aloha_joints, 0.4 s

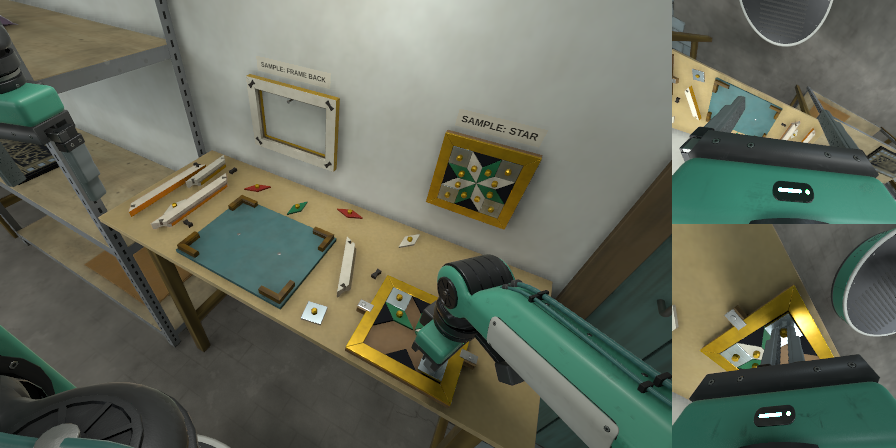R joints 67 96 -87 123 81 -72 -21, 371 -501 778, 0 0 -100, -75 66 0, 11. L joints 112 27 -81 126 -63 94 -79, 356 49 1059, 0 0 -100, 0 100 0, 110. Torso joints 537. Camera 83 -368 1325, 72 12 -68, 20 -98 4
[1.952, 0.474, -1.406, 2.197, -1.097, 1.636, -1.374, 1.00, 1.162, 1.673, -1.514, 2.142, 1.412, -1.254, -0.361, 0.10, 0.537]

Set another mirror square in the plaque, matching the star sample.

[1.952, 0.474, -1.406, 2.197, -1.097, 1.636, -1.374, 1.00, 1.149, 1.667, -1.524, 2.137, 1.399, -1.234, -0.357, 0.00, 0.537]
